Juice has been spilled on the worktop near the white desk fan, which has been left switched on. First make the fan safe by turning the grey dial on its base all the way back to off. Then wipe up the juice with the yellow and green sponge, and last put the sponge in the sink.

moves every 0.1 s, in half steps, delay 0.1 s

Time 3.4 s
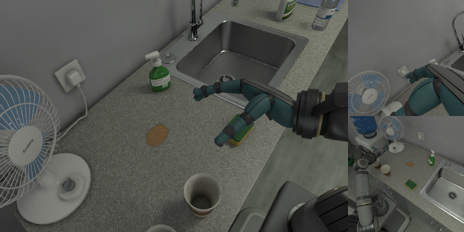C552 R508564300406525477478509597081t513490603i518589604m503590605e627588297

R499500501
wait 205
R492506503501502499500t500505501i500495501m500495500
R482514502t500510501i500490501m500489500
R460532501504506496500t500511501i500488501m500488500
R441548498507510493500t500513500i500488500m500488500
R419568497508514489500t500512500i500489500m500488500
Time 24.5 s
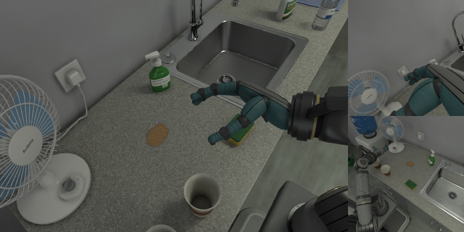C552 R506566300406526478479508597069t513498605i518580606m503581605e626586296

R404582496510516487500t500505500i500498500m500498500
R392592496511518486500t501517499i500489499m500493499
R388596495513520484500t500503500i500498500m500497500
R385598495511520483500t500512499i500492500m500494500
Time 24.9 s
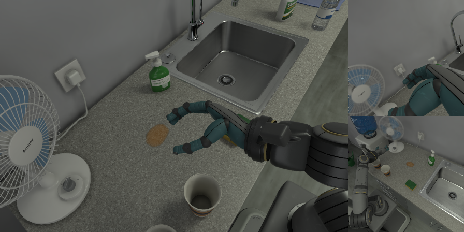C552 R493577299406532487487505599050t513509605i518571606m503572605e617578289

R385598495511520483500t500495500i500502500m500499500
R385598495510520484500
R385598495510520484500t500494500m500501500
R385598495508522483500
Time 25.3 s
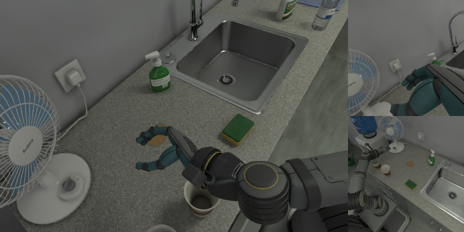C552 R475592299409541499498499600042t513513604i518567605m503568605e597569282

R385596495508522483500
R385598495510522481500
R387598493510522481500
R387598493508522483500
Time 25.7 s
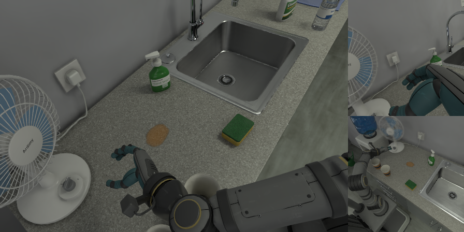C552 R458607298414549511510494599045t513510604i518568605m503569605e573569278

R388596495507522482500
R397588494507520484500
R411578497505516486500
R432560498504512490500
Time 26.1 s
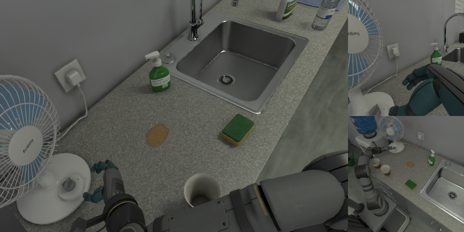C552 R441621297421557523520489597046t513510604i518568605m503569605e549579274

R453542499501508493500
R475524500
hold
hold
